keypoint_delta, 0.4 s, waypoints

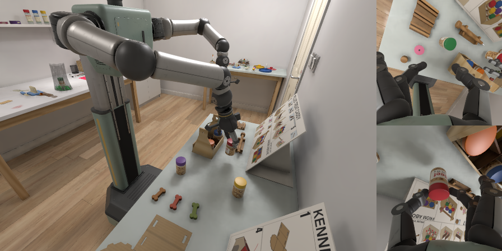R 204 448 617, 32 94 9, -25 -1 97, 38, tips 0 -30 145, 23 83 143, 0 26 146, -23 83 143. L 225 398 938, 11 94 -31, -1 -31 -95, 51, tips 0 35 145, 23 -102 129, 0 -34 146, -23 -103 129. Base. Camera 566, 1 51 86, 100 -2 0

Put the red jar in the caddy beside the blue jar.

R453446573491502520492501489t500507498i500496502m500490497r500496502 L500500501499498495500501503t500501500i500500500m500500500r500501500
